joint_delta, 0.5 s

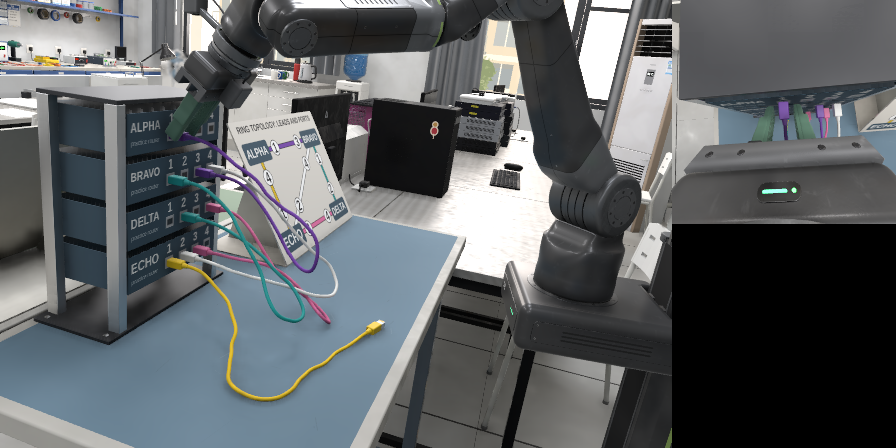R joints -38 47 50 -29 61 57, 721 326 290, 56 -10 -83, -17 -99 1, 27. Torso joints 480. Camera 374 1061 414, 15 -94 -29, -98 -18 11

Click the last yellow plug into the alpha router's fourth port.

R499497498502506498496
